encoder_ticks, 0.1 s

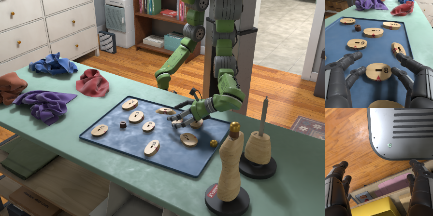R joints -9 -56 48 63 163 64 81, 179 -182 447, 0 0 -100, 0 100 0, 126, tips 18 -74 147, 18 74 147, -18 74 147, -18 -74 147. L joints 57 -23 68 54 117 -142 56, 432 353 816, 55 -67 -50, -77 -63 0, 71, tips 18 44 147, 18 -43 147, -18 -36 146, -18 36 146. Torso joints 583. Base. Camera 1110 1413 1627, -43 -74 -52, -86 51 -1
1951,1409,2592,2765,3898,2777,2971,126,18,-74,147,18,74,147,-18,74,147,-18,-74,147,2691,1791,2827,2665,3382,433,2684,71,18,44,147,18,-43,147,-18,-36,146,-18,36,146,583,0,0,2048

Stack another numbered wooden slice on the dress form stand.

1951,1409,2592,2764,3899,2777,2971,126,18,-74,147,18,74,147,-18,74,147,-18,-74,147,2693,1783,2849,2663,3396,420,2704,71,18,44,147,18,-43,147,-18,-26,145,-18,26,145,584,0,0,2048
